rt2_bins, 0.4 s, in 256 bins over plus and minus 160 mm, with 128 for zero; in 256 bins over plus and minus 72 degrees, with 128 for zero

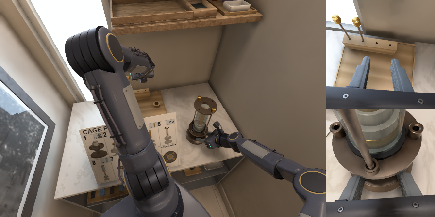R 454 287 767, -8 71 -70, 99 11 0, 50. L 312 676 1002, 18 59 -79, 94 -33 -4, 33. Base. Head 54 50. Camera 17 64 1540, 38 52 -77, 81 -59 0

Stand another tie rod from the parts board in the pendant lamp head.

0 128 128 128 128 128 128 139 109 192 109 138 121 151 179 128 128 128 128 128
